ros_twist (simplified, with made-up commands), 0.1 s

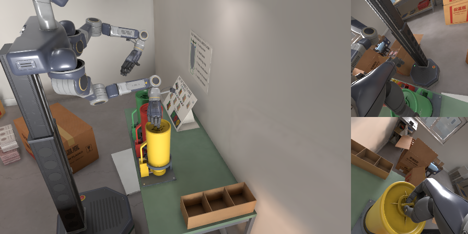R 453 -78 985, -1 -4 -100, -24 -97 4, 0, tips 15 36 123, 16 56 124, 7 43 72, -10 40 64, -21 39 58. L 404 376 1119, -5 7 -100, 77 64 1, 96, tips 15 36 106, 21 -130 107, 4 -131 108, -13 -131 105, -31 -125 84. Base. Camera 177 -1103 1779, 28 77 -57, 94 -33 2

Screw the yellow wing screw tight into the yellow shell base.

right_twist: {linear: {x: -0.012, y: -0.003, z: 0.035}, angular: {x: 0.00, y: 0.03, z: 2.00}}
right_gripper: {position: 0.007}
right_thumb: {thumb_x: 0.000, thumb_y: 0.000, thumb_z: 0.000}
right_index: {index_x: 0.000, index_y: 0.000, index_z: 0.000}
right_middle: {middle_x: 0.000, middle_y: 0.000, middle_z: 0.000}
right_ring: {ring_x: 0.000, ring_y: 0.000, ring_z: 0.000}
right_little: {little_x: 0.000, little_y: 0.000, little_z: 0.000}
left_twist: {linear: {x: -0.004, y: -0.001, z: 0.002}, angular: {x: 0.00, y: 0.00, z: 0.00}}
left_gripper: {position: 0.096}
left_thumb: {thumb_x: 0.000, thumb_y: 0.000, thumb_z: 0.000}
left_index: {index_x: 0.000, index_y: 0.000, index_z: 0.000}
left_middle: {middle_x: 0.000, middle_y: 0.000, middle_z: 0.000}
left_ring: {ring_x: 0.000, ring_y: 0.000, ring_z: 0.000}
left_little: {little_x: 0.000, little_y: 0.000, little_z: 0.000}
cmd_vel: {linear: {x: 0.000, y: 0.000}, angular: {z: 0.00}}
